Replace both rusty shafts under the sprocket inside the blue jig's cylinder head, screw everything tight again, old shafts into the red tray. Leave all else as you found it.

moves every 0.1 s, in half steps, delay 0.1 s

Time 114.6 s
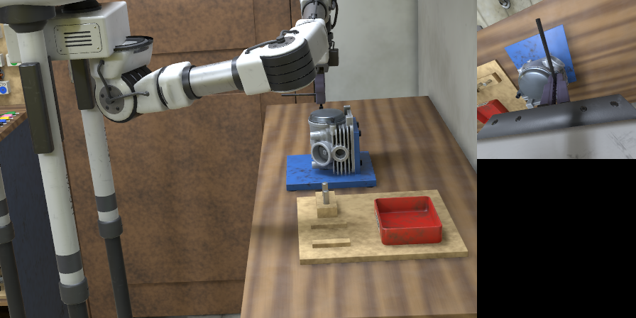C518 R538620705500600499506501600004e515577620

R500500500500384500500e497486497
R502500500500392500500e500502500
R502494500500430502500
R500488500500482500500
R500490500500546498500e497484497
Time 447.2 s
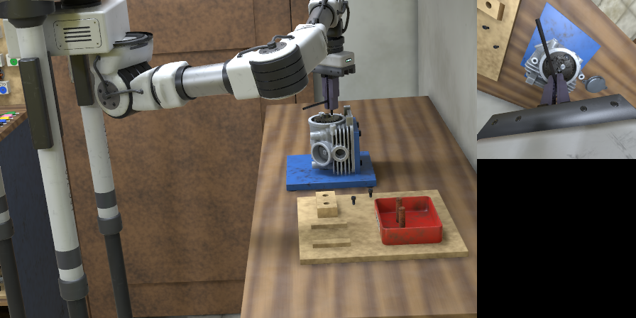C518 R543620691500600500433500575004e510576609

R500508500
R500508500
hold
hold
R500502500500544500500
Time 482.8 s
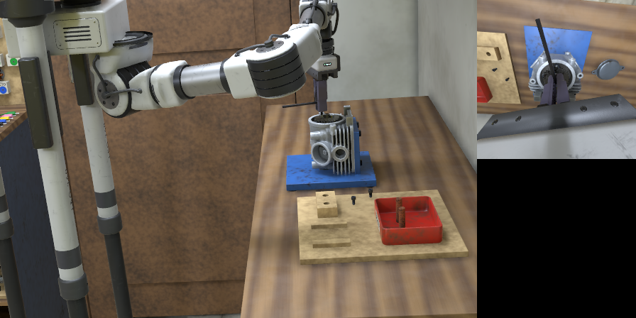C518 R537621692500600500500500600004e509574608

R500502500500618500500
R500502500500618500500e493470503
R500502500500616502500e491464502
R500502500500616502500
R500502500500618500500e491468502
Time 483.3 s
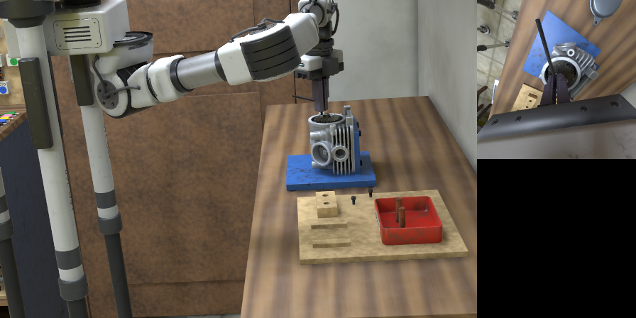C518 R537621692500600500589500546004e507566608

R500502500500618500500
R500502500500618500500
R500502500500618500500e498496500
R500502500500618500500
R500502500500618500500e500502500
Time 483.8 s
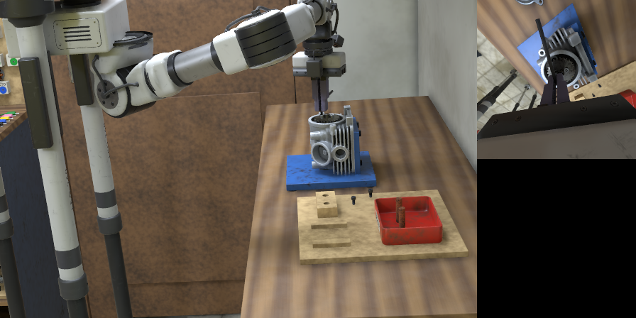C518 R537621692500600500581500441004e505561608

R500502500500618500500
R500502500500618500500e500502498
R500502500502618500500e503510497
R500502500502618500500
R500502500500618500500e500504498
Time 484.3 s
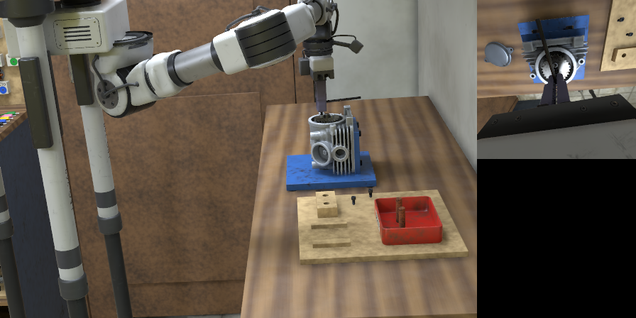C518 R537621692500600500495500400004e505561608

R500502500500618500500
R500502500500618500500e500504498
R500502500500618500500e502508498
R500500500500610500500
R500494500500568500500
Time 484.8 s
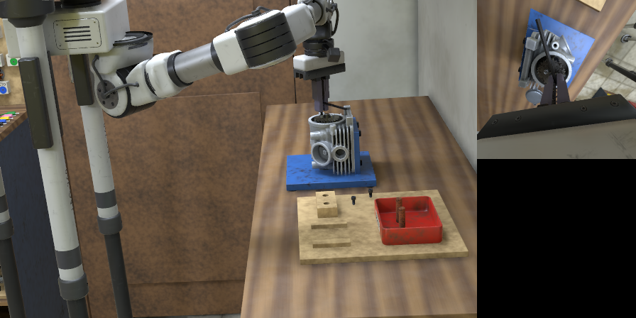C518 R537621692500600500405500468004e505561608

R500490500500516500500
R500490500500454500500e502508498
R500496500500408500500e507522497
R502500500500386500500
R500500500500382500500e511534498
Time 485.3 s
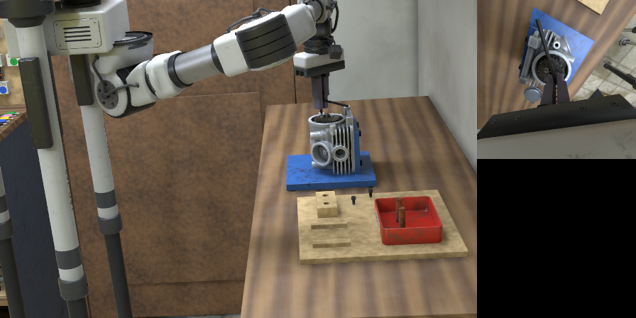C518 R537620692500600500430500429004e506564608

R500500500500384500500e506516501
R500500500500384500500e504512501
R500500500500382500500
R500500500500382500500e510532502
R500500500500382500500
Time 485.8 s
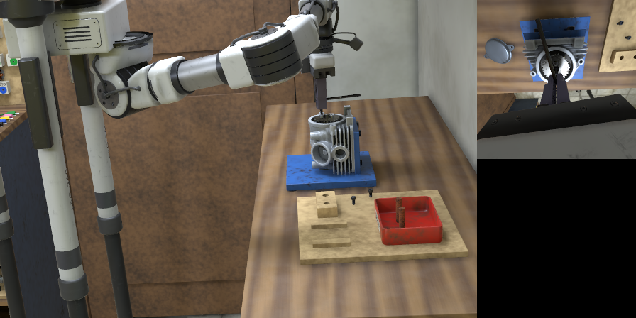C518 R537620692500600501532501405004e508571607

R500500500498382500500e507522504
R500500500500382500500
R500500502500382500500e506524501
R500500500500384500500e498496498
R500500500500384500500e497488497
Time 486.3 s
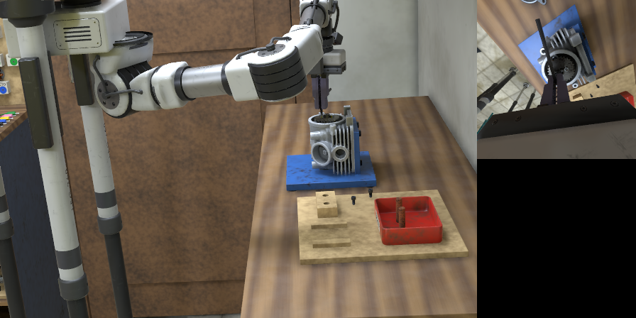C518 R537620692499600500599501485004e510576608

R500500500500382500500e500506498
R500500500500382500500e502508500
R500500500500382500500e497488497
R500500500500382500500e500494502
R500500500500382500500
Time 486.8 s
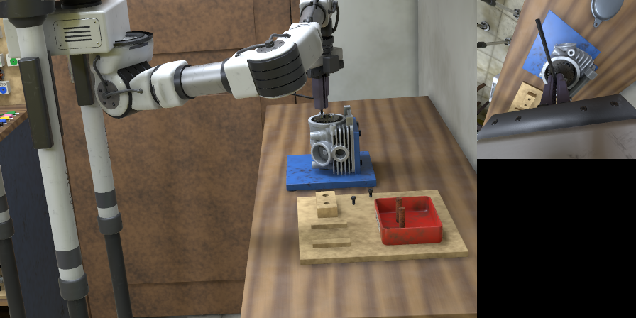C518 R537620692499600500566501575004e509575608

R500500500500382500500e500500500
R500500500502382500500e496484499
R500498500502382500500
R500500500500384500500e504518501
R502502500500392500500
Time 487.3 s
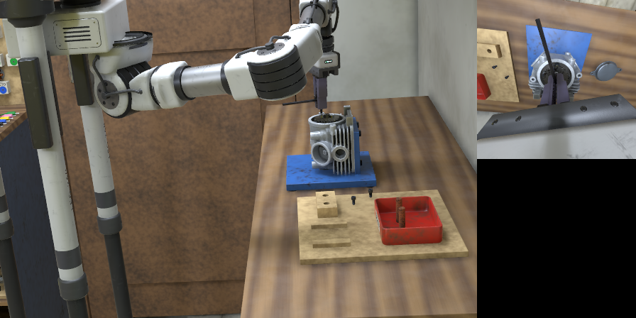C518 R537620692499600500454500589004e510577608

R500502500500430500500
R498504500
R500508502
R500510500500500500500
hold
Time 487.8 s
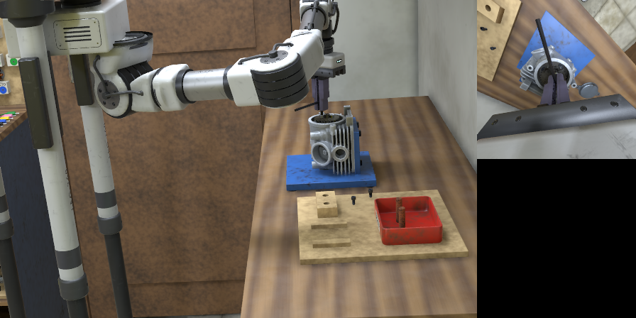C518 R537621692499600500429500570004e510580609

hold
R500502500500548500500e497486497
R500502500500598500500
R500502500500616500500e495476497
R500502500500618500500
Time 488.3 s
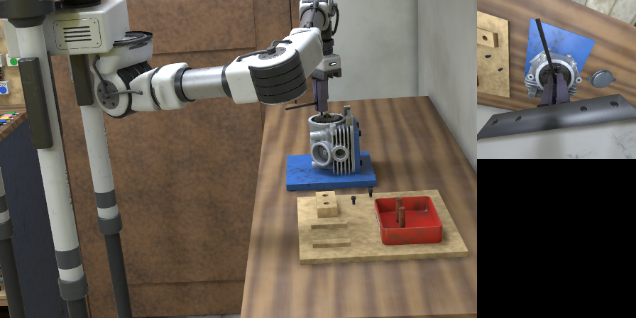C518 R537621692500600500468500595004e510578608

R500502500500618500500e493472496
R500502500500618500500
R500502500500618502500e494472501
R500502500500616502500
R500502500500616500500e493468505
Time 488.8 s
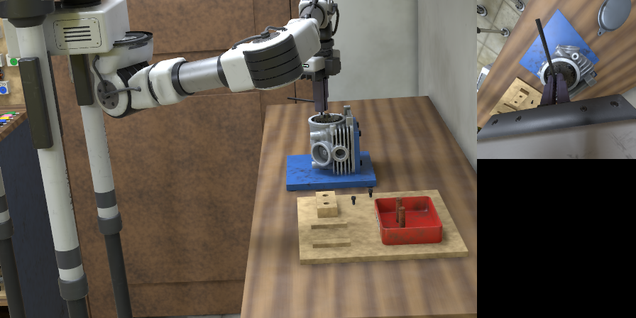C518 R537621692499600500577500564004e508570607

R500502500500618500500
R500502500500618500500e491466504
R500502500500618502500
R500502500500618502500
R500502500500618500500e498492502
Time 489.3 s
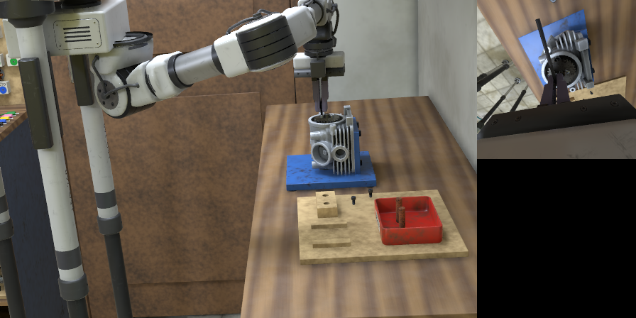C518 R537621692499600500592501460004e506562608

R500502500500616500500
R500502500500616500500e500498500
R500502500500618500500e502502500
R500502500500618500500
R500502500500618500500e502508498
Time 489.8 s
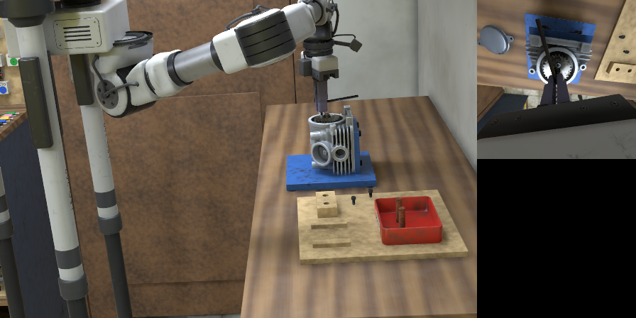C518 R537621692500600500506500400004e505560608

R500502500500618500500
R500502500500618500500e500506498
R500502500500618500500
R500502500500616500500
R500500500500608500500
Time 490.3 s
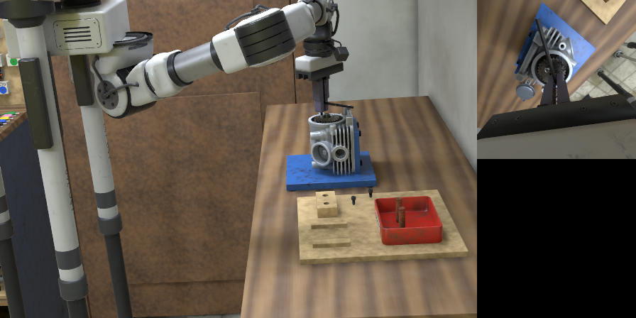C518 R537621692500600500414500449004e505559608

R500494500500570500500
R500490500500518500500
R500490500500454500500
R500494500500406500500e509526496
R500500500500386500500
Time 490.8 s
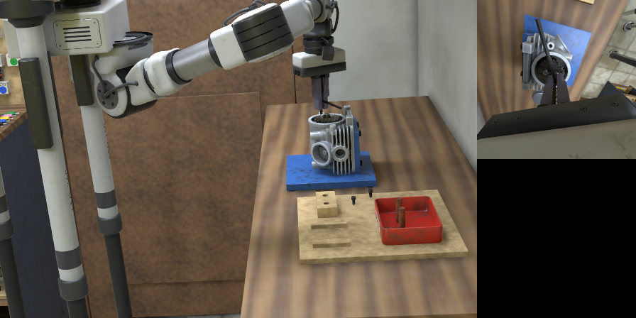C518 R537620692499600500416500445004e505560608

R500500500500384500500e511534496
R500500500500384500500
R500500500500382500500e506520499
R500502500500382500500e504512501
R500500500500382500500
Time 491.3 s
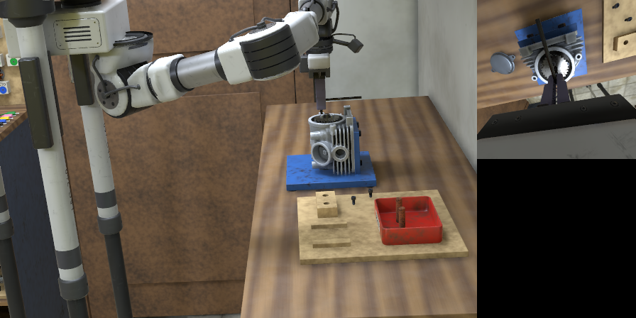C518 R537620692500600500500500400004e507567608

R500500500500382500500e508530500
R500500500500384500500
R500500500500384500500e506522501
R500500502500382500500
R500500500500382500500e507522506
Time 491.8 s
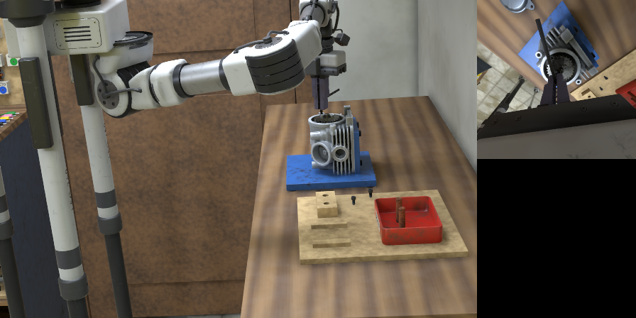C518 R537620692499600500593501464004e509575608

R500502500500382500500e503512503
R500500500500382500500e498490500
R500500500500382498500e498498498
R500500500500382498500e502512500
R500500500500382500500e498492500
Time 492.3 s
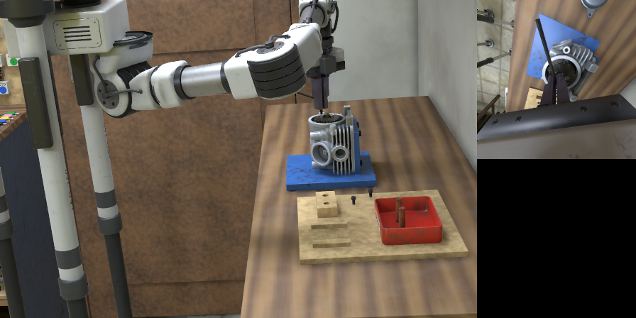C518 R537620692500600500581500559004e510576608

R500500500500382500500e497488497
R500498500500384500500
R500500500500384500500e505516505
R502500500500382500500e497488497
R500500500500382500500e497488497
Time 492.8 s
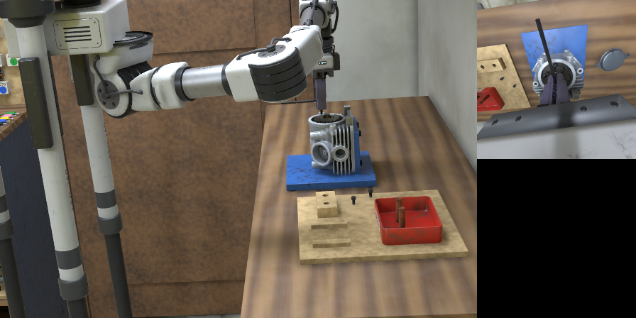C518 R537620692500600500484500599004e510577608

R498500500500390500500
R500502500500430500500
R502504500
R500506500500496500500
R498510500
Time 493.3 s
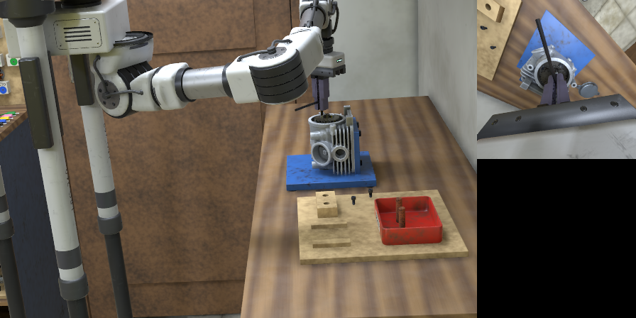C518 R537621692500600500428500570004e510578608

Re498498498
hold
hold
hold
R500502500500550502500e498490500
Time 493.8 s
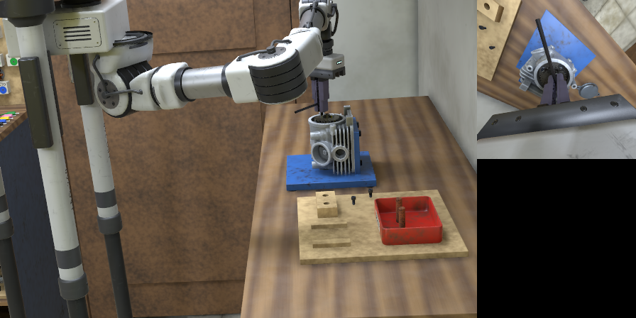C518 R537621692500600500428500570004e510578608

R500502500500598502500
R500502500500616500500e494474499
R500502500500618500500
R500502500500618500500e494472501
R500502500500618500500
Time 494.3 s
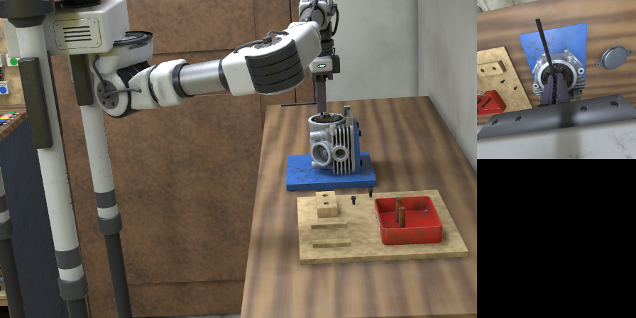C518 R537621692500600500511500599004e509573607

R500502500500618500500e492468500
R500502500500616502500
R500502500500616502500e491466502
R500502500500618500500
R500502500500618500500e489464504
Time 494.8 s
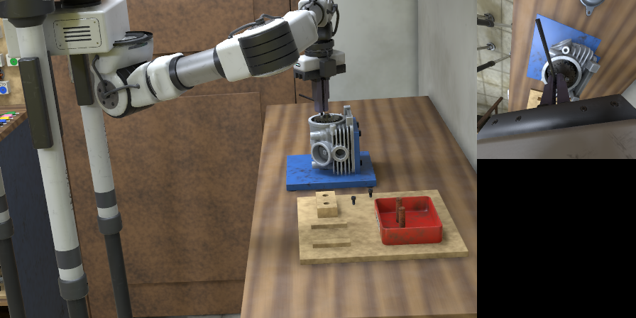C518 R537621692500600500597500525004e506563608

R500502500500618500500e495484503
R500502500500618502500e500500500
R500502500500618502500
R500502500500618500500e502504500
R500502500500618500500
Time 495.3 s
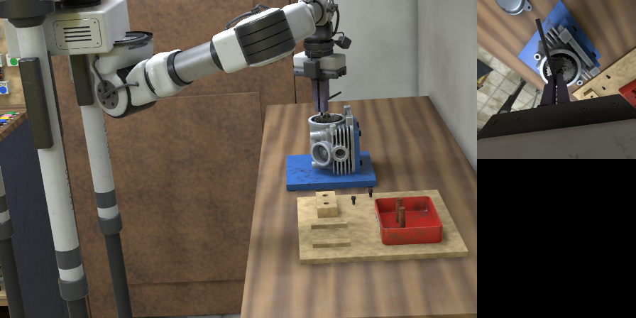C518 R537621692500600500566500425004e505561608

R500502500500618500500e502508498
R500502500500618500500
R500500500500616500500
R500500500500618500500e500504498
R500500500500618500500
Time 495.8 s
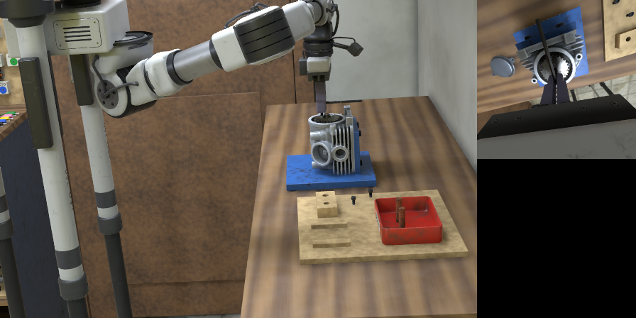C518 R537621692500600500462500407004e505560608

R500500500500618500500e503512497
R500500500500618500500
R500500500500608500500
R500494500500568500500
R500488500500516500500
